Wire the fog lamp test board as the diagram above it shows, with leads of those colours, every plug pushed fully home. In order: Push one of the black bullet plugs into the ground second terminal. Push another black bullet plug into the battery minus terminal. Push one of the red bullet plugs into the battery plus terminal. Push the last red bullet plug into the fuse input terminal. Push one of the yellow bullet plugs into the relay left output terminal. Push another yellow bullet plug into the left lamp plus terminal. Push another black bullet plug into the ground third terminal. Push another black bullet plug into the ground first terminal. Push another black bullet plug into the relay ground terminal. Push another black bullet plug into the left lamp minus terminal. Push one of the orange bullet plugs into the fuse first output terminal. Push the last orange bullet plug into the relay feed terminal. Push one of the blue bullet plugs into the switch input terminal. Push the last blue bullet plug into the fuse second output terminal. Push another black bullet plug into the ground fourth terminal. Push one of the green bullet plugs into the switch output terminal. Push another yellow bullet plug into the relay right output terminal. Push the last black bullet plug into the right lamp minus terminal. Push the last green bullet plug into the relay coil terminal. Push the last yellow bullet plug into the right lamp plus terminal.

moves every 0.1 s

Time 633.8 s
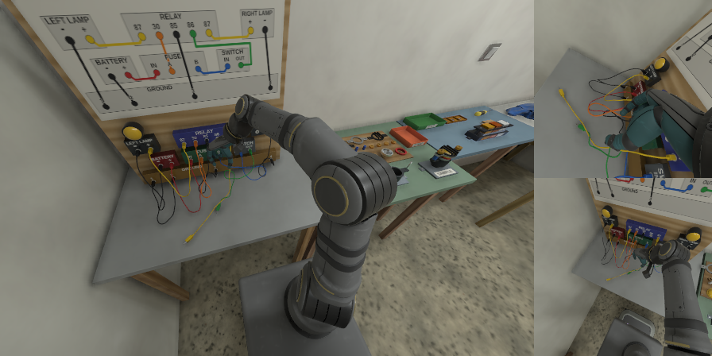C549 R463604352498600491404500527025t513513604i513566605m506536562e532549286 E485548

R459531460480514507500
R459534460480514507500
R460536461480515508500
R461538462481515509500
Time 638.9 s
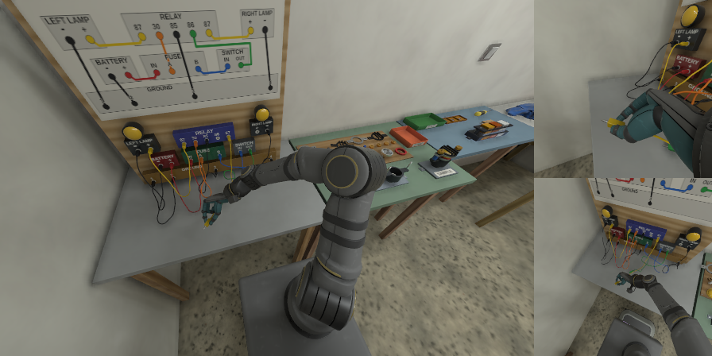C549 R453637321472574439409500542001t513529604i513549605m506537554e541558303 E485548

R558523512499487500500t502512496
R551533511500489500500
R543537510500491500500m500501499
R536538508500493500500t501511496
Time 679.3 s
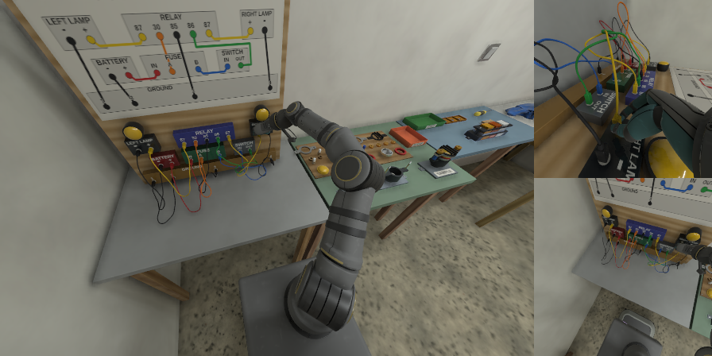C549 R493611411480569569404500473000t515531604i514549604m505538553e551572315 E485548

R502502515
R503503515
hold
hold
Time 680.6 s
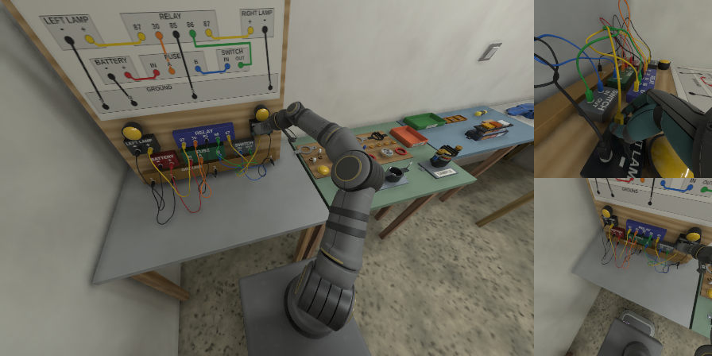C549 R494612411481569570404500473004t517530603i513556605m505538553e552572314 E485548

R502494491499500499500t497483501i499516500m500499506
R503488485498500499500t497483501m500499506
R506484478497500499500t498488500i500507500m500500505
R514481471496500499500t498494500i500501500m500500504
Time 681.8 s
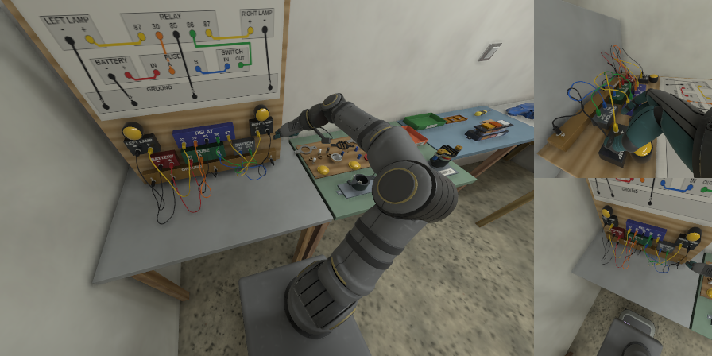C549 R518599386482576563404500473031t513510604i513569605m505536562e560557290 E485548

R520495488
R512497493
hold
R502500499
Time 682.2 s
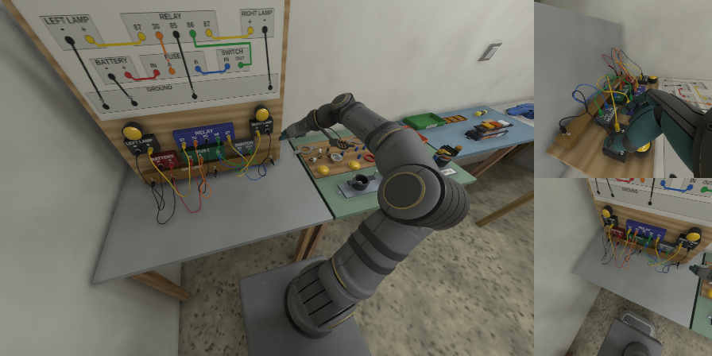C549 R522598384483576562404500474031t513510604i513569605m505536562e560556286 E485548

R501500500
hold
hold
hold
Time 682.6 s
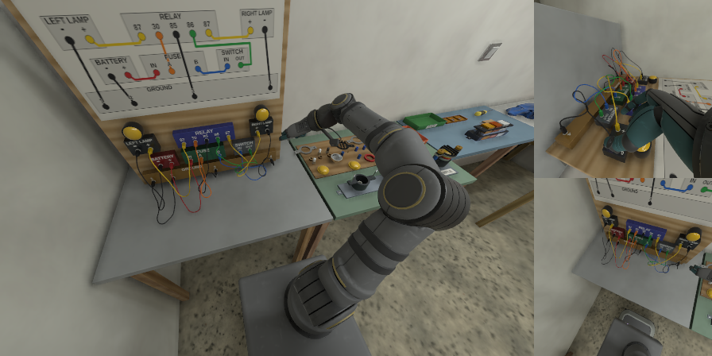C549 R523598384483576562404500473031t513510604i513569605m505536562e560556286 E485548

hold
hold
hold
hold
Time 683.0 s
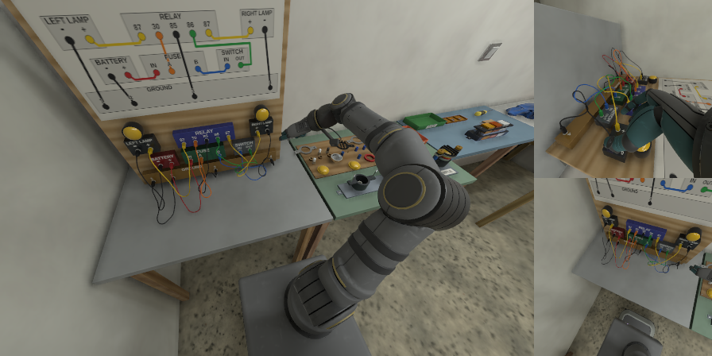C549 R523598384483576562404500473031t513510604i513569605m505536562e560556286 E485548

done
